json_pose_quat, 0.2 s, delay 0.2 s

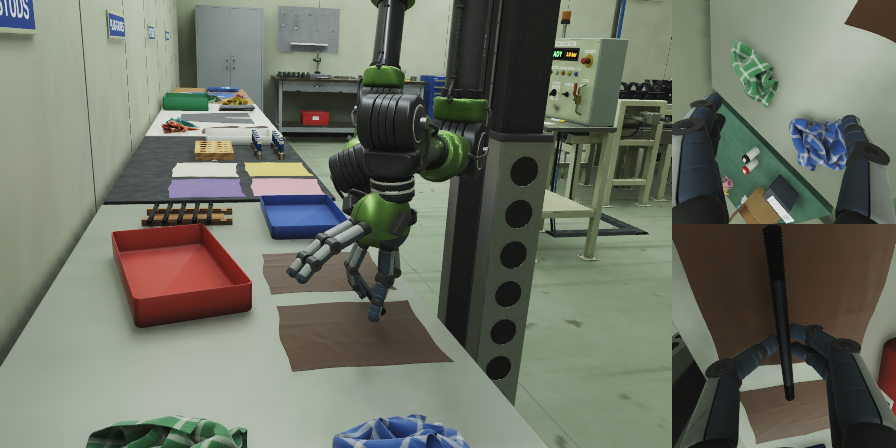R 237 237 887, 15 0 -99, 99 2 15, 8, tips 0 -13 144, 12 12 146, -12 12 146. L 355 511 1003, 53 20 -82, -77 -28 -57, 126, tips 0 75 145, 12 -74 147, -12 -74 147. Base. Camera 523 1224 1316, -21 -94 -29, -98 21 4
{"right": {"position": [0.237, 0.237, 0.887], "rotation": [0.055, 0.699, 0.711, 0.052], "gripper": 0.008, "thumb": [0.000, -0.013, 0.144], "index": [0.012, 0.012, 0.146], "middle": [-0.012, 0.012, 0.146]}, "left": {"position": [0.355, 0.511, 1.003], "rotation": [0.246, -0.783, 0.546, -0.170], "gripper": 0.126, "thumb": [0.000, 0.075, 0.145], "index": [0.012, -0.074, 0.147], "middle": [-0.012, -0.074, 0.147]}, "base": [0.000, 0.000, 0.000]}

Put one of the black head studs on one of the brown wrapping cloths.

{"right": {"position": [0.228, 0.267, 0.878], "rotation": [0.026, 0.704, 0.709, 0.024], "gripper": 0.000, "thumb": [0.000, 0.006, 0.135], "index": [0.012, -0.005, 0.139], "middle": [-0.012, -0.005, 0.139]}, "left": {"rotation": [0.247, -0.783, 0.546, -0.170]}}
